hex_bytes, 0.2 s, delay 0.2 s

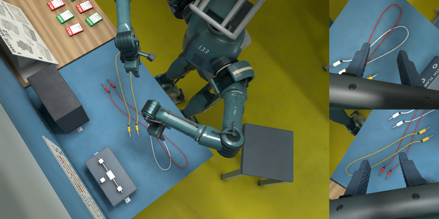R -3 1085 537, 22 98 -1, -6 0 -100, 48. L 122 1183 290, 34 92 -18, -47 0 -88, 46. Base. Camera 2227, 10 94 31, 99 -10 0

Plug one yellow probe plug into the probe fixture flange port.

6A97E68CC725906A48BA0800800800800800800B5E800800800
